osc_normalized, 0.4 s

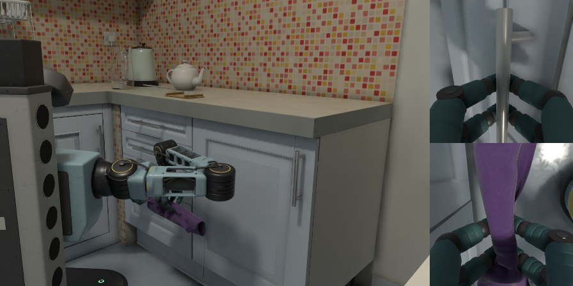R 329 -326 253, 6 -5 -100, -75 66 -8, 0, tips 19 -5 129, 19 11 129, -19 11 130, -19 -5 129. L 617 -160 167, 54 -48 -69, 52 -46 72, 0, tips 19 3 128, 19 -1 127, -19 -1 127, -19 3 128. Base. Camera -917 -548 784, 97 5 -22, 5 -100 1

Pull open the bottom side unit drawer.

[-0.002, 0.001, 0.002, 0.000, 0.000, 0.000, 1.00, 0.000, 0.000, 0.000, 0.000, 0.000, 0.000, 0.000, 0.000, 0.000, 0.000, 0.000, 0.000, -0.103, 0.088, 0.027, 0.006, 0.009, 0.014, 1.00, 0.000, 0.000, 0.000, 0.000, 0.000, 0.000, 0.000, 0.000, 0.000, 0.000, 0.000, 0.000, 0.000, 0.000, 0.000]
